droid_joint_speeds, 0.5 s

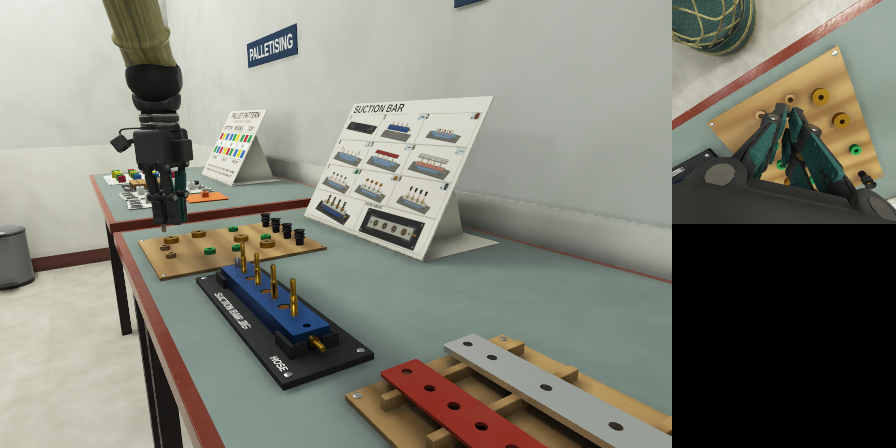R joints 135 -6 37 106 -36 -38 112, 635 123 855, 0 0 -100, 78 62 0, 7. Torso joints 552. Camera 422 -679 1019, 57 79 -24, 81 -59 -2

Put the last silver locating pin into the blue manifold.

[0.22, 0.28, -0.17, 0.22, 0.04, -0.02, 0.08, 1.00, -0.001]
